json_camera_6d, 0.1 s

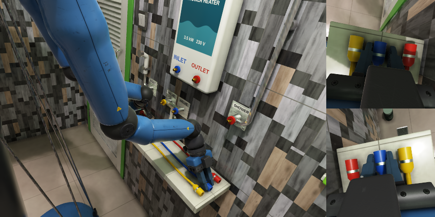R 168 289 783, 29 95 7, -80 28 -54, 23. L -173 27 1155, -40 42 81, 80 -28 53, 31. Base. Camera 627, 13 -86 -49
{"right": {"position": [0.168, 0.289, 0.783], "rotation": [0.532, -0.101, -0.841, -0.796, 0.280, -0.537], "gripper": 0.023}, "left": {"position": [-0.173, 0.027, 1.155], "rotation": [-0.453, -0.862, 0.229, 0.799, -0.278, 0.534], "gripper": 0.031}, "base": [0.000, 0.000, 0.000]}

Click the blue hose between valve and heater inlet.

{"right": {"position": [0.167, 0.289, 0.783], "rotation": [0.532, -0.101, -0.841, -0.796, 0.280, -0.537], "gripper": 0.000}, "left": {"position": [-0.173, 0.027, 1.155], "rotation": [-0.452, -0.862, 0.229, 0.799, -0.278, 0.534], "gripper": 0.000}, "base": [0.000, 0.000, 0.000]}
